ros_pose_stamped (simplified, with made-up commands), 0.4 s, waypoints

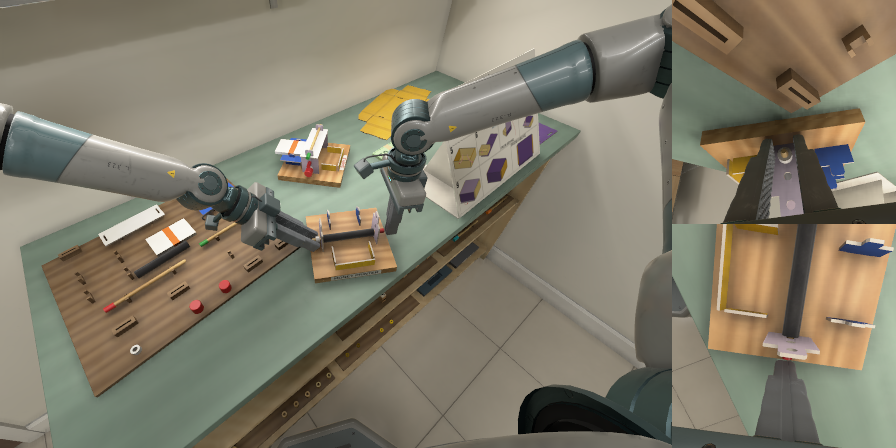R 533 -251 43, 0 0 -100, 100 -8 0, 0. L 548 -68 38, -5 -69 -72, 100 -8 0, 22. Base. Camera 132 -20 577, 63 -16 -76, -24 -97 0
right_pose: {position: {x: 0.5331, y: -0.2515, z: 0.0429}, orientation: {x: -0.734, y: -0.679, z: 0.000, w: 0.002}}
right_gripper: {position: 0.0000}
left_pose: {position: {x: 0.5478, y: -0.0683, z: 0.0375}, orientation: {x: 0.681, y: 0.629, z: -0.276, w: 0.254}}
left_gripper: {position: 0.0221}
base: {forward: 0.0000, left: 0.0000, turn_left: 0.000}

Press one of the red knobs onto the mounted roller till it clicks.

left_pose: {position: {x: 0.5391, y: -0.0239, z: 0.0642}, orientation: {x: 0.723, y: 0.580, z: -0.293, w: 0.233}}
